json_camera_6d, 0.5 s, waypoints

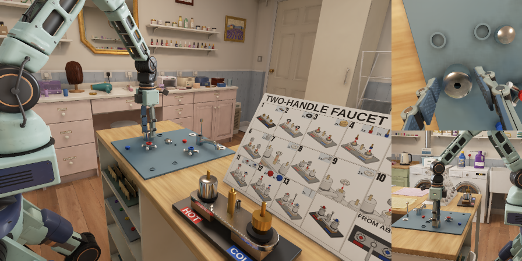R -207 1 979, -3 95 31, 64 26 -72, 58. Base. Camera 362, 3 -95 -31
{"arm": {"position": [-0.207, 0.001, 0.979], "rotation": [0.767, -0.178, 0.616, 0.641, 0.259, -0.723], "gripper": 0.058}, "base": [0.000, 0.000, 0.000]}

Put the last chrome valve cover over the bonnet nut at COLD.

{"arm": {"position": [-0.207, 0.005, 0.980], "rotation": [0.767, -0.181, 0.616, 0.641, 0.255, -0.724], "gripper": 0.037}, "base": [0.000, 0.000, 0.000]}
